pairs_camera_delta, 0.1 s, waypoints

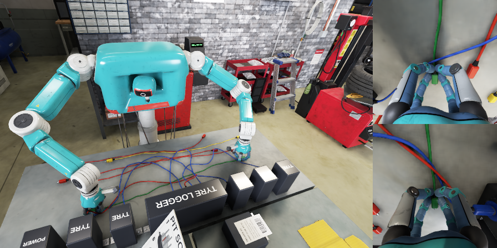R -371 352 763, -12 80 58, -45 48 -75, 12, tips 0 -11 121, 9 0 120, 0 15 123, -16 0 123. L 302 192 1039, 2 79 61, -91 -24 33, 12, tips 0 10 121, 9 0 120, 0 -15 123, -15 0 123. Base. Camera 1591, 6 -80 -60

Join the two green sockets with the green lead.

R: position x=+0 y=-16 z=-7 rotation rx=+0.2 ry=-0.1 rz=-0.9 grip=-12 thumb thumb_x=+0 thumb_y=+6 thumb_z=-3 index index_x=-9 index_y=+0 index_z=-5 middle middle_x=+0 middle_y=-16 middle_z=-8 ring ring_x=+16 ring_y=+0 ring_z=-8 | L: position x=+1 y=-13 z=-14 rotation rx=-0.3 ry=-0.6 rz=+0.4 grip=-12 thumb thumb_x=+0 thumb_y=-11 thumb_z=-7 index index_x=-14 index_y=+0 index_z=-9 middle middle_x=+0 middle_y=+21 middle_z=-12 ring ring_x=+21 ring_y=+0 ring_z=-12 | base forward=+0 left=+0 turn_left=+0.0
